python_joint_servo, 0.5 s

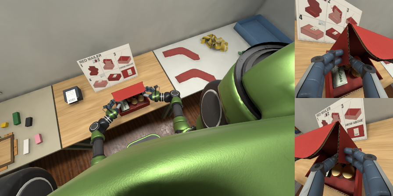R joints 24 -11 77 86 -87 5, 482 -167 174, 82 43 -38, 32 -89 -32, 2, tips 0 -9 145, 12 9 146, -12 10 147. L joints -2 -14 79 98 -63 3, 481 55 174, 83 -42 -37, -31 -90 32, 1, tips 0 8 146, 12 -10 146, -12 -11 147. Torso joints 843. Base. Camera 84 -23 1025, 36 -15 -92, -39 -92 0
right.servo_j([0.413, -0.191, 1.338, 1.504, -1.513, 0.089])
right.gripper.move(0.002)
right.move_thumb(0.000, -0.009, 0.145)
right.move_index(0.012, 0.009, 0.146)
right.move_middle(-0.012, 0.010, 0.147)
left.servo_j([-0.036, -0.253, 1.385, 1.715, -1.095, 0.048])
left.gripper.move(0.001)
left.move_thumb(0.000, 0.008, 0.146)
left.move_index(0.012, -0.010, 0.146)
left.move_middle(-0.012, -0.011, 0.147)
torso.move(0.843)
base.move(0.000, 0.000, 0.000)

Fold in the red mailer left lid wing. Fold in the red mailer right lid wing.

right.servo_j([0.465, -0.160, 1.126, 1.489, -1.555, -0.084])
right.gripper.move(0.000)
right.move_thumb(0.000, 0.003, 0.140)
right.move_index(0.012, 0.000, 0.143)
right.move_middle(-0.012, -0.002, 0.141)
left.servo_j([-0.034, -0.230, 1.184, 1.801, -1.139, -0.130])
left.gripper.move(0.000)
left.move_thumb(0.000, -0.004, 0.140)
left.move_index(0.012, 0.000, 0.144)
left.move_middle(-0.012, 0.000, 0.142)
